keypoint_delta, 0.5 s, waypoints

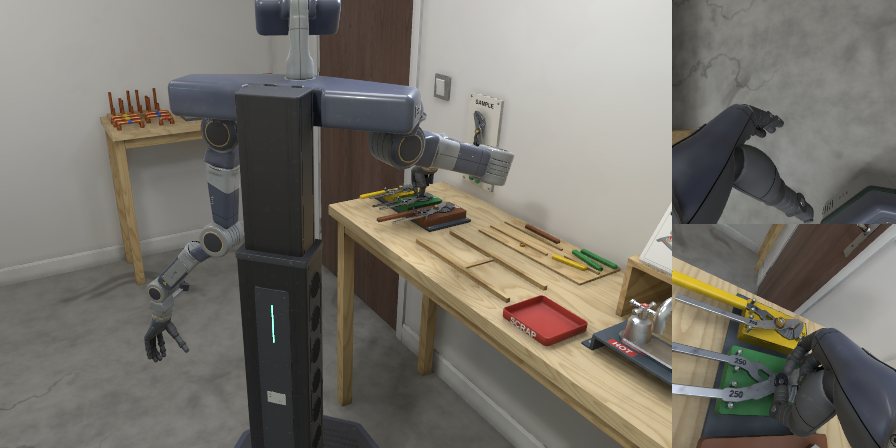R 271 712 1806, 0 100 0, -14 0 99, 6, tips 18 32 106, 18 61 108, 6 44 64, -10 42 58, -22 42 52. L -504 1116 1507, 42 88 -22, 79 -48 -39, 96, tips 15 12 123, 21 -106 124, 4 -106 125, -13 -107 122, -28 -104 102. Base. Camera 1612, 0 41 91, 100 0 0

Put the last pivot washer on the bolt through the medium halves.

R499509499502500497501499506t500497501i500503500m500500500r500500500l501499501 L500500500500500500500500500 B500500500
